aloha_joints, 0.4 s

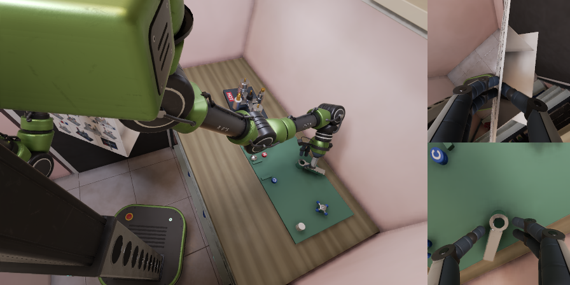R joints 63 41 48 -36 -108 -66, 289 -767 916, 0 0 -100, 100 -5 0, 46, tips 0 -32 146, 12 31 146, -12 31 147. L joints -8 -4 142 -5 -103 160, 406 223 1072, -4 29 -96, 94 -32 -13, 0, tips 0 7 144, 12 -6 146, -12 -7 146. Torso joints 702. Base. Camera -175 -321 1671, 56 -4 -82, 5 -100 8
[-0.138, -0.074, 2.479, -0.091, -1.796, 2.789, 0.00, 0.000, 0.007, 0.144, 0.012, -0.006, 0.146, -0.012, -0.007, 0.146, 1.104, 0.711, 0.841, -0.621, -1.879, -1.149, 0.36, 0.000, -0.032, 0.146, 0.012, 0.031, 0.146, -0.012, 0.031, 0.147, 0.702, 0.000, 0.000, 0.000]

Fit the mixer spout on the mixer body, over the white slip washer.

[-0.140, -0.073, 2.482, -0.093, -1.799, 2.790, 0.00, 0.000, -0.017, 0.130, 0.012, 0.016, 0.133, -0.012, 0.017, 0.132, 1.100, 0.715, 0.795, -0.622, -1.845, -1.119, 0.36, 0.000, -0.032, 0.146, 0.012, 0.031, 0.146, -0.012, 0.031, 0.147, 0.702, 0.000, 0.000, 0.000]
